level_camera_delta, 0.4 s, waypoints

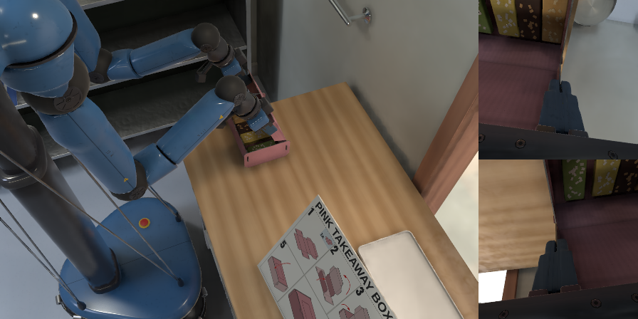R 55 1021 798, 45 88 17, -38 1 93, 1. L -12 1022 984, 45 88 15, -29 -2 96, 1. Base. Camera 1178, -3 83 56, 100 3 0

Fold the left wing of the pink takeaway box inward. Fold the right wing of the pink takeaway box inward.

R480518496517515476499 L481518490502485471499 B500500500
